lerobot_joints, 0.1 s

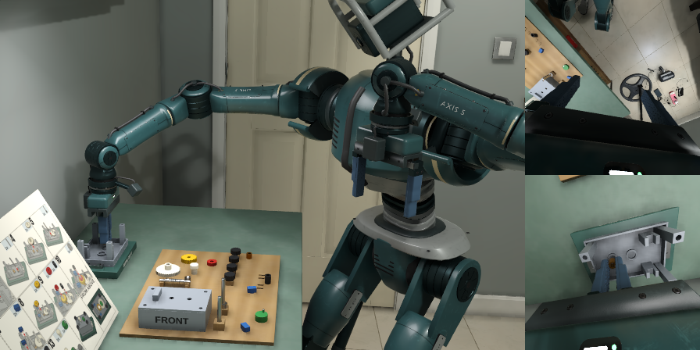R joints 88 52 -111 64 99 -69 51, 537 -425 54, 0 0 -100, 63 77 0, 12. L joints 109 66 -79 130 115 -107 68, 308 249 314, 0 0 -100, 0 100 0, 110. Torso joints 363. Base. Camera 1094 943 671, -58 -76 -30, -80 59 3
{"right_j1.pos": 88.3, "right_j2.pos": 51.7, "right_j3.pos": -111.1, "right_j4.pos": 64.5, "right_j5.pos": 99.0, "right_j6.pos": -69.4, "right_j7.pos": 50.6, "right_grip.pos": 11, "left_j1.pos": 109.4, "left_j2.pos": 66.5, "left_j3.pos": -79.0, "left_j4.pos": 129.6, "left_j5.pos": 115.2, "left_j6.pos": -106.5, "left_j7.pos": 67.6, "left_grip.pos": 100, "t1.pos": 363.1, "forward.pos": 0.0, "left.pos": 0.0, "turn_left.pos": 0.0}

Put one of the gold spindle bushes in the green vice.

{"right_j1.pos": 87.2, "right_j2.pos": 51.3, "right_j3.pos": -111.0, "right_j4.pos": 64.0, "right_j5.pos": 98.9, "right_j6.pos": -68.5, "right_j7.pos": 50.6, "right_grip.pos": 0, "left_j1.pos": 109.4, "left_j2.pos": 66.5, "left_j3.pos": -79.0, "left_j4.pos": 129.7, "left_j5.pos": 115.2, "left_j6.pos": -106.5, "left_j7.pos": 67.6, "left_grip.pos": 100, "t1.pos": 363.1, "forward.pos": -0.1, "left.pos": -0.2, "turn_left.pos": 0.0}
